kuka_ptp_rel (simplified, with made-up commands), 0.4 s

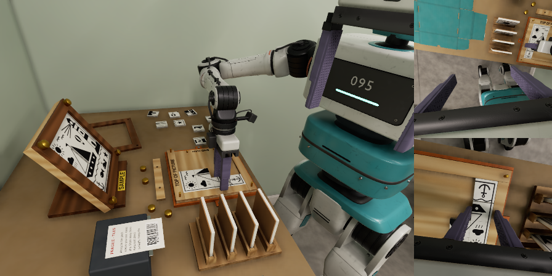R joints 62 53 -71 125 75 -91 -94, 363 -185 890, 2 9 -100, 30 95 9, 53. L joints 144 27 -104 95 138 -98 65, 358 105 1237, 0 0 -100, 0 -100 0, 128. Torso joints 385. Base. Camera 708 260 1391, -46 -71 -53, -85 52 5

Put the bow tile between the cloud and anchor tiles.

R: PTP_REL {A1 2.27, A2 6.18, A3 3.04, A4 4.18, A5 4.52, A6 -4.46, A7 5.24}
R: GRIP(59.4)
L: PTP_REL {A1 0.04, A2 -0.08, A3 0.03, A4 -0.01, A5 0.04, A6 0.00, A7 0.07}
